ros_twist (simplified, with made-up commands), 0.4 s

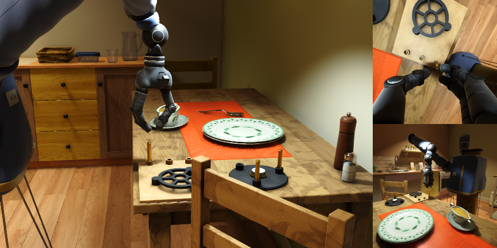R 556 -83 888, -5 -8 -100, -96 -26 7, 21, tips 0 -22 176, 15 21 178, -15 21 178. Base. Camera 430 -1298 1254, 18 94 -29, 98 -18 1

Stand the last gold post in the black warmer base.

twist: {linear: {x: -0.024, y: 0.007, z: -0.048}, angular: {x: 0.00, y: 0.00, z: 0.01}}
gripper: {position: 0.021}
thumb: {thumb_x: 0.000, thumb_y: 0.000, thumb_z: 0.000}
index: {index_x: 0.000, index_y: 0.000, index_z: 0.000}
middle: {middle_x: 0.000, middle_y: 0.000, middle_z: 0.000}
cmd_vel: {linear: {x: 0.000, y: 0.000}, angular: {z: 0.000}}
